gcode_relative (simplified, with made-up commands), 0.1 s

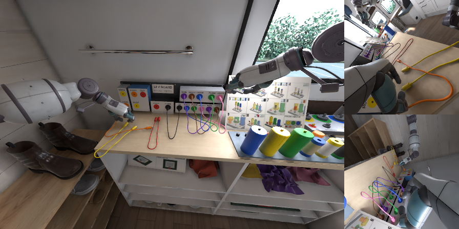R 708 -280 253, 64 -6 -77, 9 100 -1, 14, tips 24 34 133, 26 82 136, 9 54 93. L 802 276 23, 31 -4 -95, 15 99 0, 13, tips 24 -35 133, 26 -83 135, 9 -54 92. Base. Head 0 35. Camera 263 0 454, 81 0 -58, 0 -100 0

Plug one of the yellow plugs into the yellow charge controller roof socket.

T1 G91 G1 X0.0 Y0.0 Z0.0 A0.0 B0.0 C0.0 S13.8
T2 G91 G1 X-2.6 Y0.3 Z-5.4 A0.0 B0.0 C0.0 S13.8
